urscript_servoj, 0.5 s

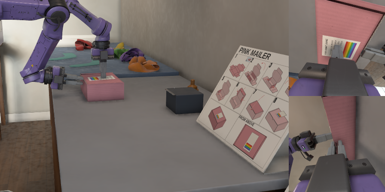R joints 92 -10 35 110 -34 133 12, 449 -11 68, 99 1 -17, -17 0 -99, 12. L joints 101 3 57 68 -46 -76 -10, 553 -9 87, 2 0 -100, -100 -2 -2, 0. Torso joints 752. Base. Camera 305 -1638 401, 25 94 -24, 97 -26 1
servoj([1.6116, -0.1761, 0.6061, 1.9250, -0.5891, 2.3199, 0.2093]) # right
rq_move(223) # right
servoj([1.7582, 0.0466, 0.9929, 1.1918, -0.7991, -1.3247, -0.1743]) # left
rq_move(255) # left
set_torso([0.752])
set_base([0.000, 0.000, 0.0000])

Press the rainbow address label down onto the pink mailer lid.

servoj([1.6098, -0.1684, 0.6101, 1.9207, -0.5856, 2.3078, 0.2095]) # right
servoj([1.8073, 0.0826, 0.9646, 1.3660, -0.8254, -1.2598, -0.0927]) # left
set_base([0.000, 0.000, 0.0004])
